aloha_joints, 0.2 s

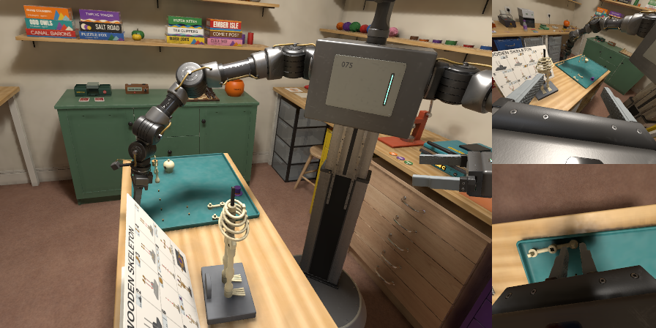R joints 72 56 -124 53 -36 10 -42, 496 -665 64, 14 -11 -98, -62 -78 0, 22. L joints 85 56 -86 97 -31 52 -116, 526 183 467, -13 -95 -28, -99 13 0, 110. Torso joints 875. Base. Camera 1179 77 726, -81 -36 -45, -44 89 8
[1.490, 0.973, -1.498, 1.692, -0.541, 0.908, -2.025, 1.00, 1.265, 0.982, -2.161, 0.928, -0.634, 0.181, -0.730, 0.20, 0.875, 0.000, 0.000, 0.000]

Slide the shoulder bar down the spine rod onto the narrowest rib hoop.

[1.490, 0.972, -1.498, 1.691, -0.541, 0.908, -2.024, 1.00, 1.235, 0.960, -2.157, 0.890, -0.616, 0.197, -0.727, 0.20, 0.875, 0.000, 0.000, 0.000]
